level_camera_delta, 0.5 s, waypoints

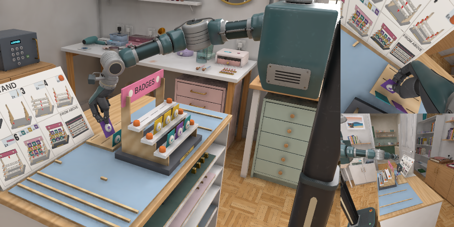R -220 518 1087, 31 94 -16, -83 34 43, 0, tips 15 42 124, 23 54 125, 7 54 126, -10 40 60, -21 39 54. Base. Camera 624, 2 40 92, 100 -4 0

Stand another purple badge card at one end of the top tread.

R527386488507500511500t501512496i499493497m499491495r500501497l500501497 B500500500
